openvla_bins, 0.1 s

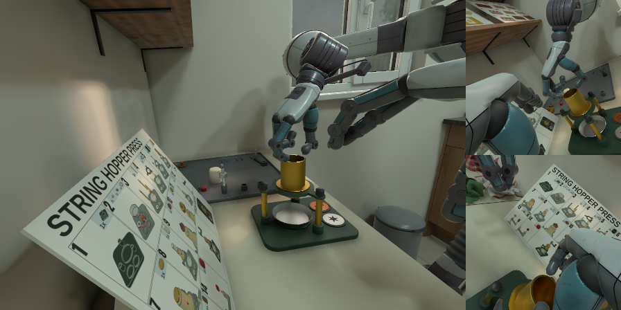R 145 6 490, 8 95 30, -84 23 -50, 30, tips 24 24 133, 24 93 136, 8 55 93. L 205 15 268, -20 76 61, 57 60 -56, 119, tips 21 14 152, 30 -130 154, 6 -130 154. Base. Camera 344, -7 -95 -30

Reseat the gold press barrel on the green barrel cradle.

127 123 127 128 128 128 63 128 128 128 128 128 128 128 128 128 128 128 128 128 128 128 255 128 128 128 128 128 128 128 128 128 128 128 128
